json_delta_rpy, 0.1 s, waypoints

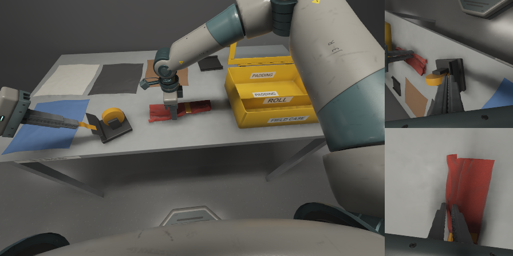R 570 32 869, 4 0 -100, 100 -1 4, 13. L 469 367 980, 29 -55 -78, -37 69 -62, 1. Base. Head -6 54. Camera 127 -5 1385, 58 -6 -81, -10 -100 0

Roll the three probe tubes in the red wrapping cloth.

{"right": {"position": {"x": 1.7, "y": -0.2, "z": -0.9}, "rotation": {"roll": -0.2, "pitch": 0.7, "yaw": 0.0}}, "left": {"position": {"x": -0.6, "y": 1.0, "z": 0.1}, "rotation": {"roll": 0.3, "pitch": 0.2, "yaw": 0.5}, "grip": 0.00}, "base": {"forward": -0.2, "left": 0.1, "turn_left": 0.0}}
